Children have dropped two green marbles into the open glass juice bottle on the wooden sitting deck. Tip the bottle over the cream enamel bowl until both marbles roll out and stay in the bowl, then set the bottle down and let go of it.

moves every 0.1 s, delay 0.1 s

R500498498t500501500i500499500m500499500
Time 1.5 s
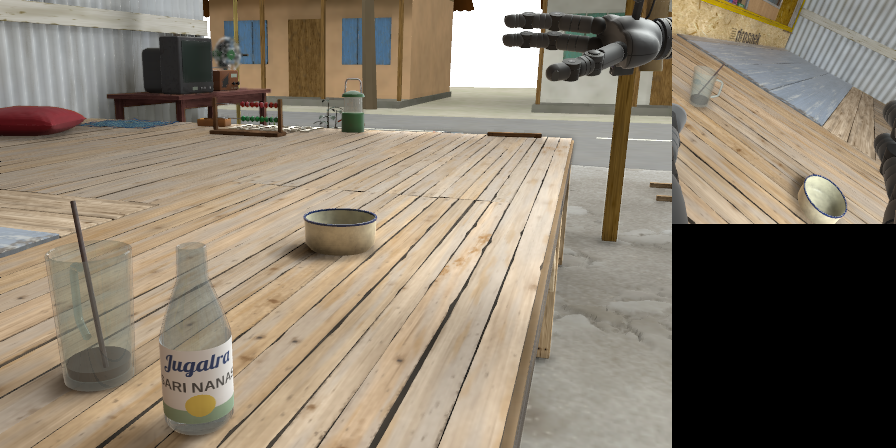C514 R575497493401508492490466593152t500408677i515590678m485590678e720525415

R498500496t500509500i500491500m500491500
R495501492500501499500t500512500i500488500m500488500
R490504484499501497500t500511499i500489499m500489499
R485507477498502496500t500508499i500490499m500490499
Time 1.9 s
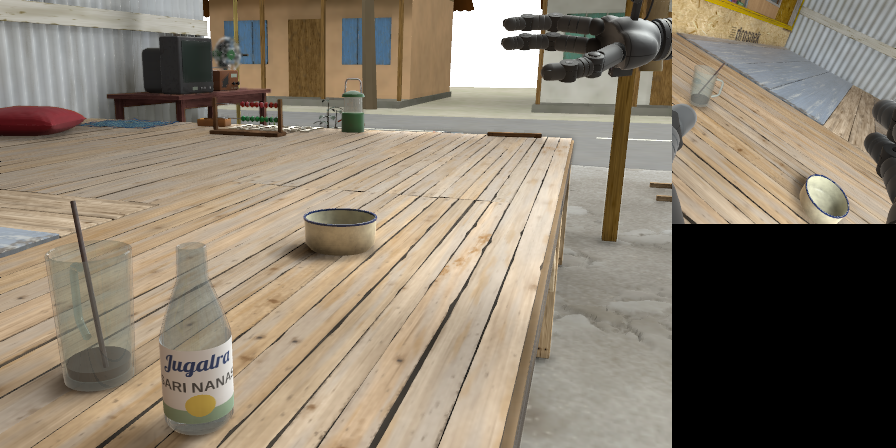C514 R574497491401509493490466594139t500418677i515580679m485580679e719526414

R480510470498503495500t500507500i500489500m500489500
R476512463497503494500t500506500i500495500m500495500
R473514459497503493500t500506500i500495500m500495500
R471515457497503493500t500507500i500496500m500496500
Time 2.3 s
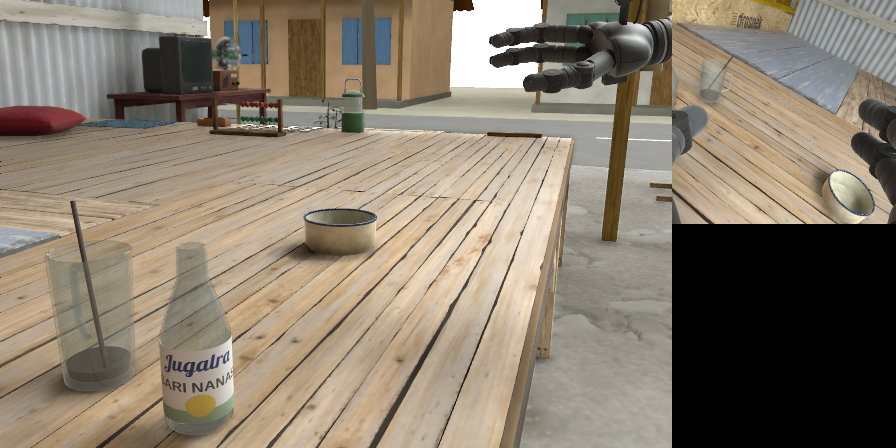C514 R565503478401517496491471595120t500427677i515570678m485570678e717530408

R471516457496503493500t500501501i500494500m500494500
R471516457496504493500t500499500i500498500m500498500e485514486
R471516458497504492500t500502500e482514487
R470516458497503492500t500507500i500494500m500494500
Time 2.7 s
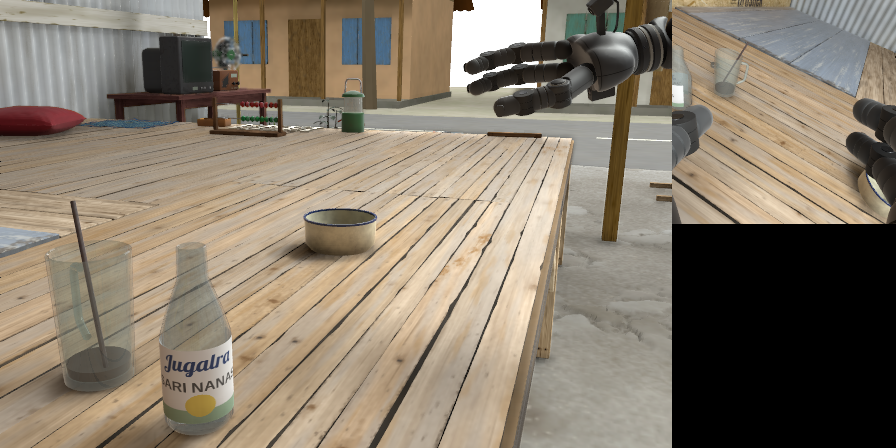C514 R552510460404527500494478597113t500430677i515565678m485565678e712536402

R470516458497503493500t500503500i500501500m500501500
R470516458497503493500i500501500m500501500
R470516458496503492500
R470517459496503492500e469516490
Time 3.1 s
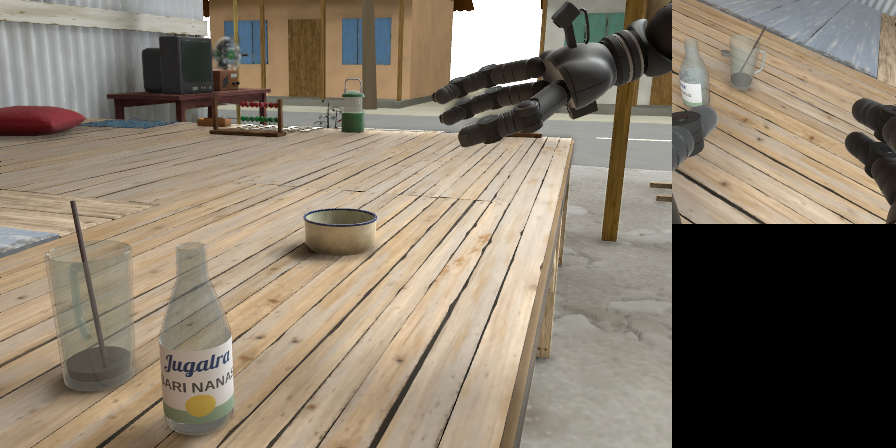C514 R539518442407537503497483598109t500434677i515565678m485565678e702542397

R469517460497503493500
R468518459497503492500
R468518459496504492500
R469519460496504493500
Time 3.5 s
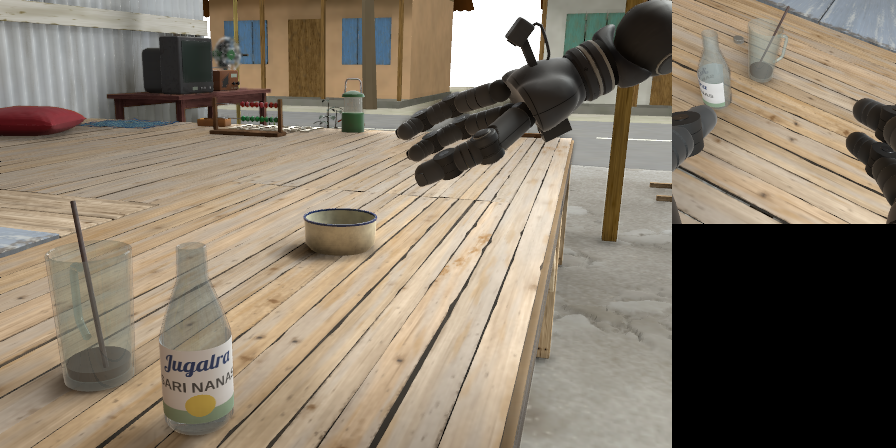C514 R525526425412547506500488599110t500433677i515565678m485565678e687549390

R468520461496503493500e460514476
R467520462497503492500e458512475
R466520463497503492500e459510471
R466522464496503492500
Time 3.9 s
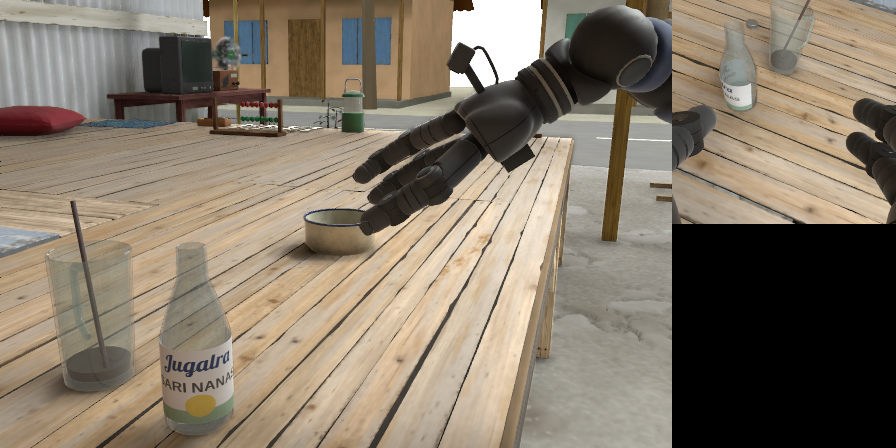C514 R511536409418557508505494600110t500433677i515565678m485565678e670555379

R467522468496503493500
R468522472497503494500
R472521478498503494500
R476518486498503495500
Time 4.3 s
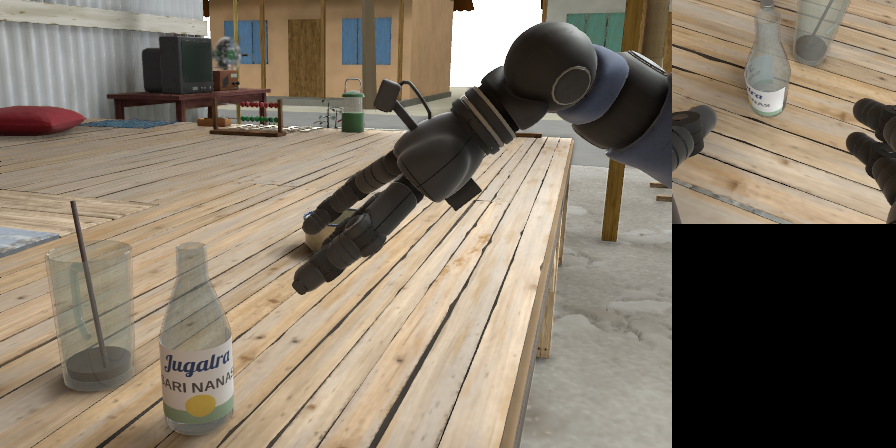C514 R497546396425566508509499600110t500433677i515565678m485565678e656558365

R482513493499502497500
R488509497499501499500
R494505498
R498501499500500500500
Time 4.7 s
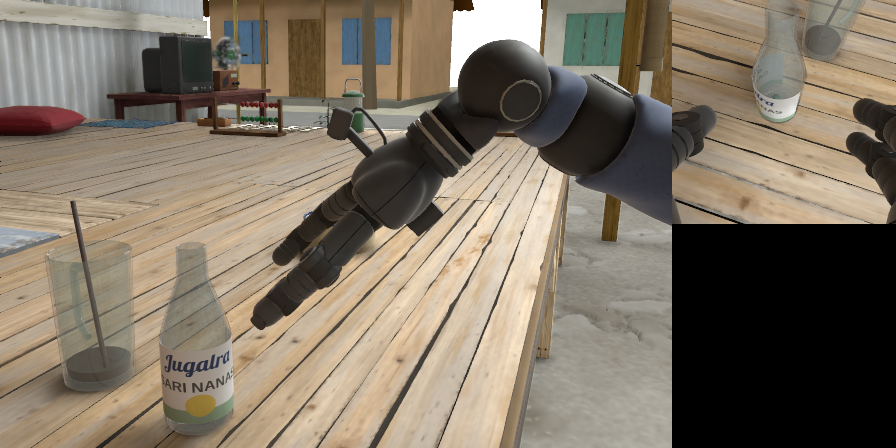C514 R490552394428569508511500599110t500433677i515565678m485565678e651558365

hold
hold
hold
hold
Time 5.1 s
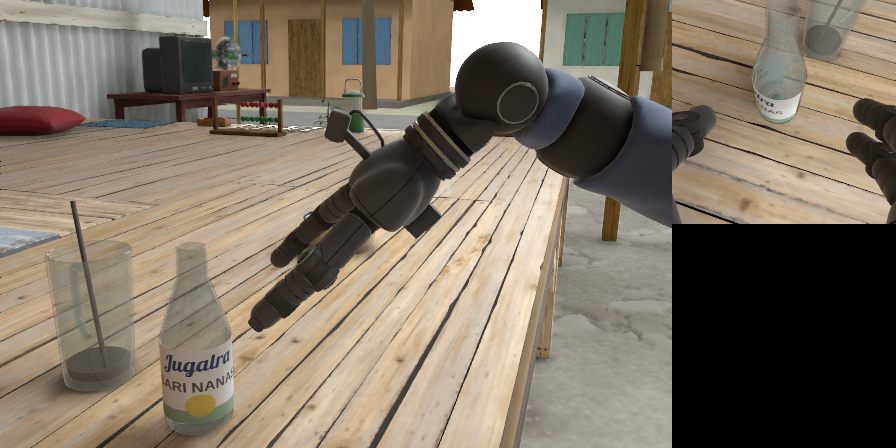C514 R490552394428569508511500599110t500433677i515565678m485565678e651558366

hold
R500498498
hold
hold
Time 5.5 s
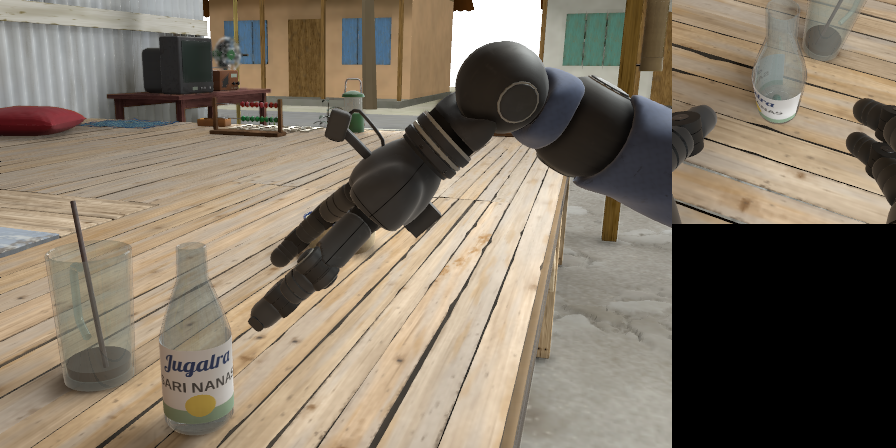C514 R490552394428569508511500599110t500433677i515565678m485565678e651558366

R499500499t500501499i500499500m500499500
R496503499t500509499i500491500m500491500
R492507498t500512500i500488500m500488500
R486513498i500488500m500488500
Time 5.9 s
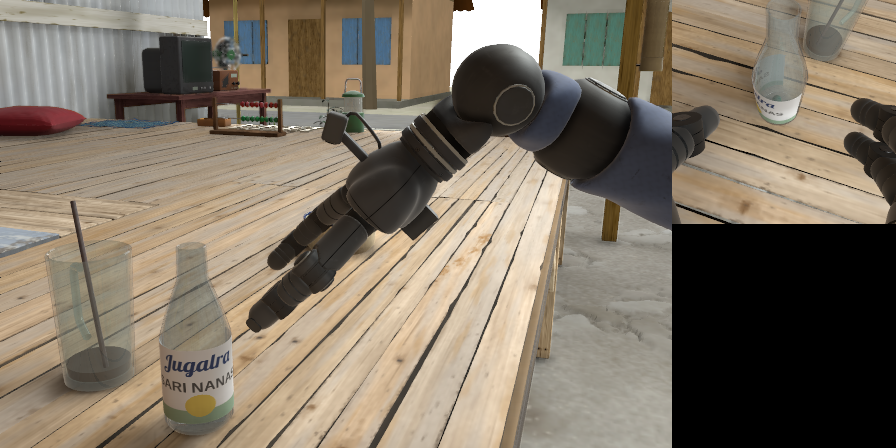C514 R489553394428569508511500599100t500438676i515561678m485561678e651558367

R481519499t500506500i500495500m500495500
R476523498t500504500i500496500m500496500
R474526499501499500500t500498500i500496500m500496500
R476524499i500498500m500498500
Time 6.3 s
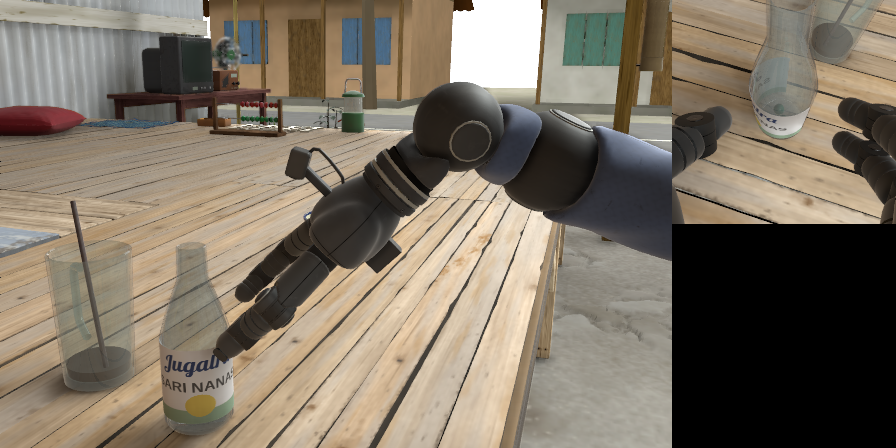C514 R480562393428569508511500599084t500446677i515552678m485552678e649558374

R478521500t500502500i500498500m500498500e488499511
R482516499t500512499i500493500m500493500e489499508
R486512500t500503500i500501500m500501500e491499505
R491508499i500502500m500502500e493499502
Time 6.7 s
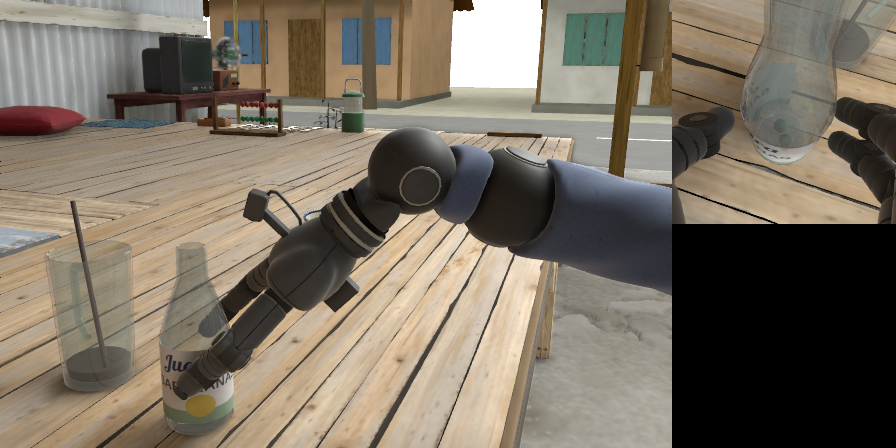C514 R471571394428569508510499599074t500451676i515548678m485548678e644557379

R495505499e496500501
R498502499e498500501
Re499500500
hold
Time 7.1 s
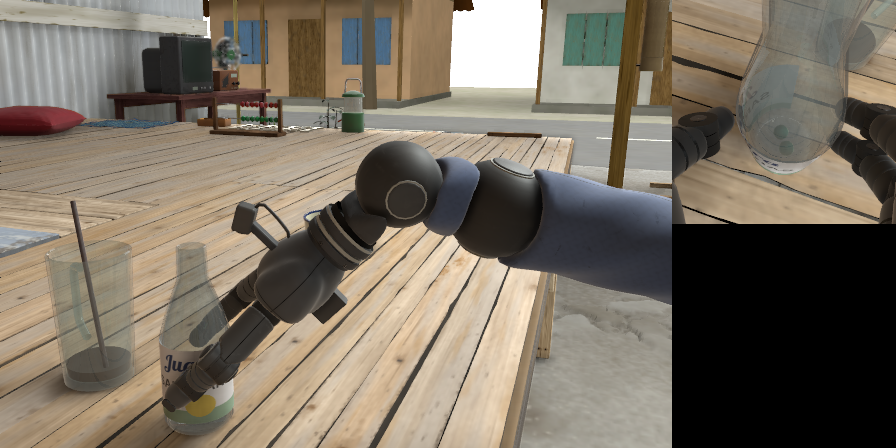C514 R469573394428569508510499599081t500448677i515551678m485551678e642557380

hold
Rt500505500i500495500m500495500
hold
Rt500505500i500495500m500495500
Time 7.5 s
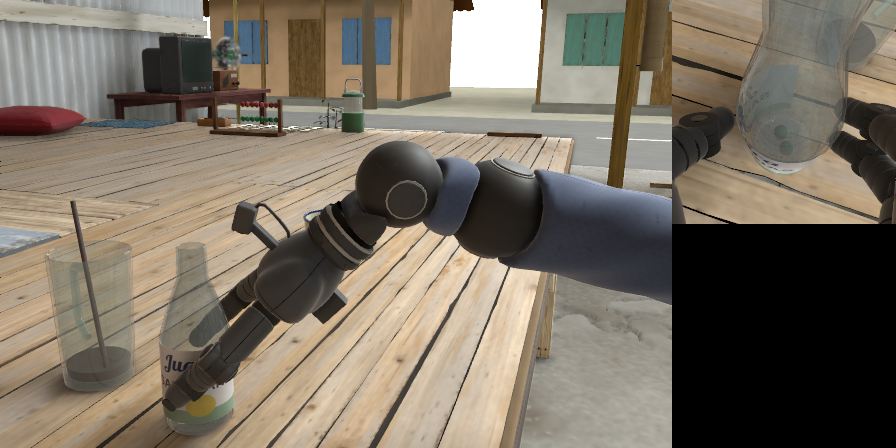C514 R469573394428569508510499599077t500450677i515549678m485549678e642557380

Rt500505500i500495500m500495500
Rt500505500i500495500m500495500
Rt500505500i500495500m500495500
Rt500505500i500495500m500495500
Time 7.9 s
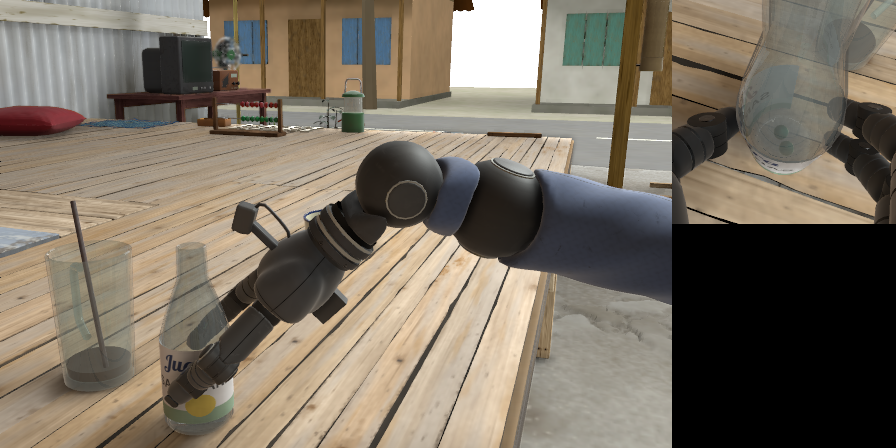C514 R469573394428569508510499599065t500456677i515543678m485543678e642557380

Rt500505500i500495500m500495500
Rt500500499i500499500m500499500
Rt500508498i500494499m500494499
Rt500517496i500488498m500487498
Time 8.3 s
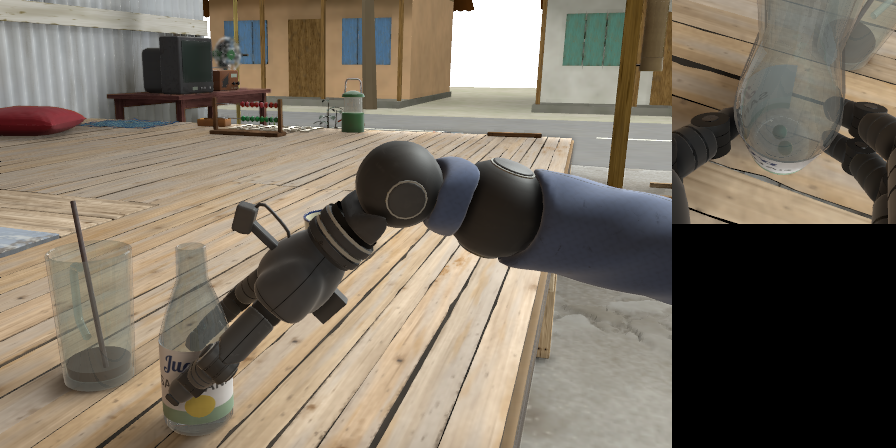C514 R469573394428569508510499599061t500457677i515541678m485541678e642557380

Rt500525494i500482496m500482496
Rt500523494
Rt500523494i500481496m500481496
hold
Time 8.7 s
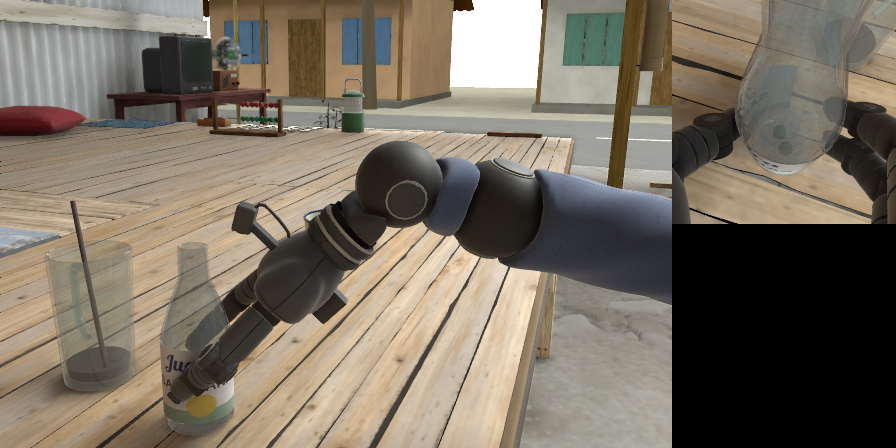C514 R469573394428569508510499599057t500460676i515539678m485540678e642557380

hold
R500493500
R500485501
R501475504e491500495
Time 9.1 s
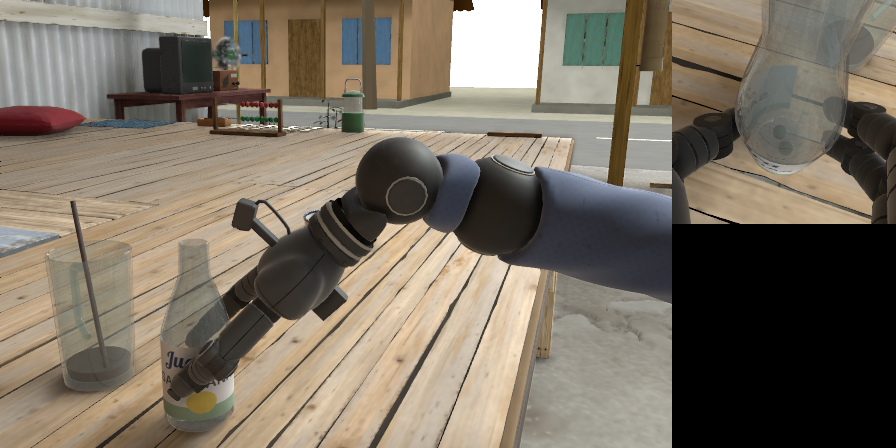C514 R469572394428569508510499599057t500460676i515539678m485540678e642557380

R503468509e487500492
R505463518501500499500e482500485
R507461528e474500477
R510465538503500498500e469499476
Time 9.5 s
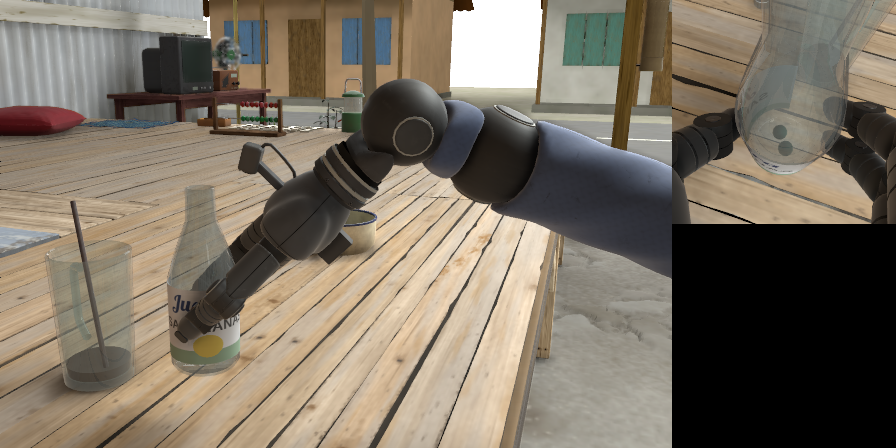C514 R471558400429569508510499599057t500460676i515539678m485540678e637557376

R512471543504500497500e465498477
R513476547506500497500e463496483
R513480549507500496500e464494491
R513484550507500496500e466493499
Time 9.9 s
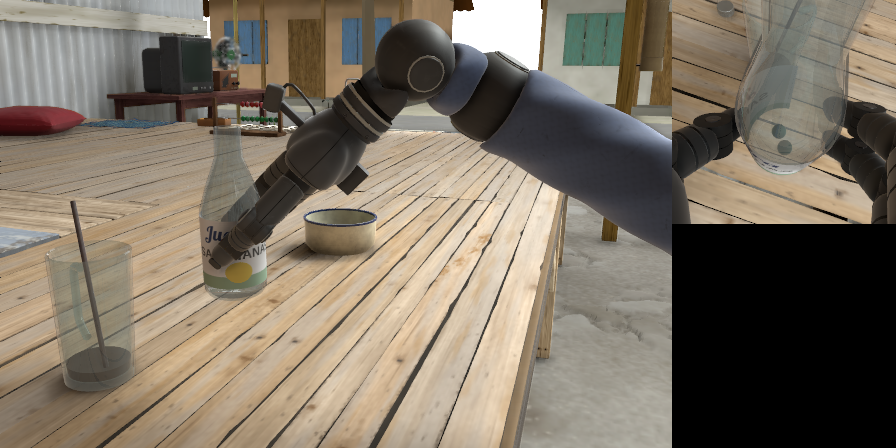C514 R476547420430571513510492599057t500460676i515539678m485540678e624556367

R513486550507500496500e470493506
R514489550508501495500e475494513
R514489550508501495500e480494520
R513490551508500496500
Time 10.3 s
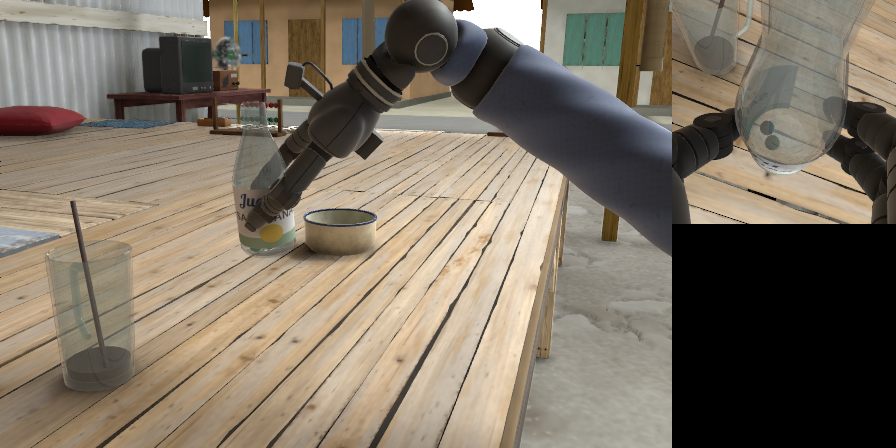C514 R482542442435573521509481598057t500460676i515539678m485540678e611553369

R513491552508500496500
R514493551508501496500
R515493551508501496500e514496549
R515493551508500496500e519494552
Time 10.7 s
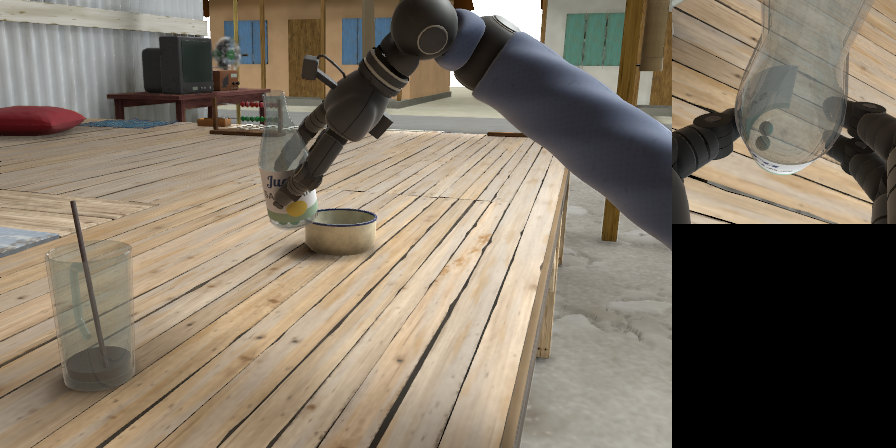C514 R488539465439573529508469595057t500460676i515539678m485540678e609551381

R514494551508500496500e525492553
R514495551508500497500e531491556
R515497551507500497500e535489555
R515498551508501497500e537486554
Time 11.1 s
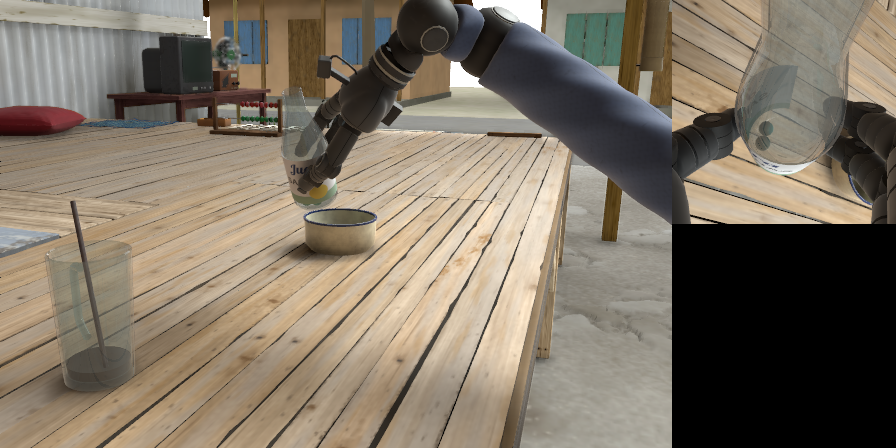C514 R494538488443573537506458591057t500460676i515539678m485540678e618548403

R515499550508500497500e539484552
R514500550508500497500e538482549
R514500550508500497500e536479547
R515503550508500497500e535478544
